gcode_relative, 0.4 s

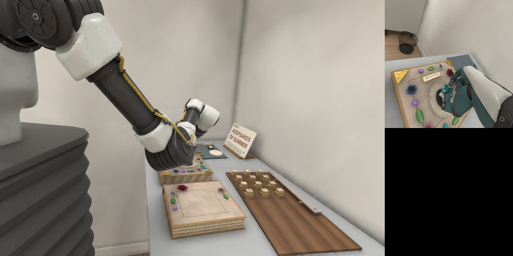R 502 -321 73, 1 0 -100, 56 83 0, 12, tips 18 28 107, 18 64 108, 6 45 63, -10 43 56, -22 42 51. Base. Camera -314 -436 398, 97 10 -23, 12 -99 5

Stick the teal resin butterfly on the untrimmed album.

G91 G1 X-85.1 Y-66.4 Z0.7 A-0.3 B0.1 C18.0 S0.0
